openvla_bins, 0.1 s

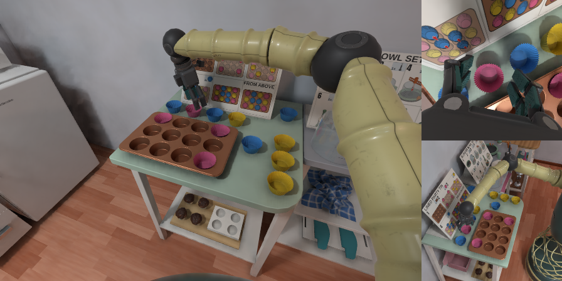R -61 -169 792, 23 65 72, 43 60 -67, 80. Head 9 41. Camera 1264, 0 -75 -66

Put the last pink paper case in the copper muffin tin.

128 131 131 128 128 128 183 128 128
